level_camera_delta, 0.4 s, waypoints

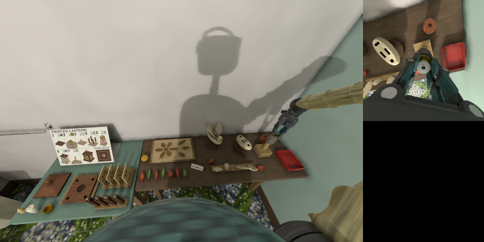R 671 656 567, -1 100 1, 88 1 -47, 28. Camera 919, -1 69 72, 100 2 0

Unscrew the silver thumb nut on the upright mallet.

R498497500499558500510
